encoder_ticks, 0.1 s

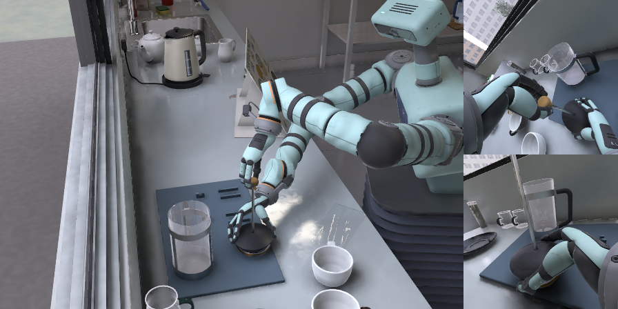R joints 95 -6 -80 46 46 -17 109, 537 345 40, -19 81 -55, 96 27 8, 81, tips 14 -13 101, 18 88 105, 4 90 105. L joints 120 82 -91 107 126 -132 161, 539 343 214, 0 0 -100, -37 -93 0, 22, tips 13 -23 104, 20 -56 105, 5 -59 105. Torso joints 150. Base. Camera 461 1330 889, 11 -85 -52, -99 -11 -2
3128,1979,1141,2568,2574,1860,3285,81,14,-13,101,18,88,105,4,90,105,3416,2976,1016,3266,3487,548,3884,22,13,-23,104,20,-56,105,5,-59,105,150,0,0,2048

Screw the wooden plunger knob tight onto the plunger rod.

3131,1978,1137,2567,2582,1859,3284,75,12,-10,102,16,84,105,5,85,106,3336,3033,1120,3322,3368,659,3642,5,14,-32,101,19,-52,103,5,-51,103,150,0,0,2048
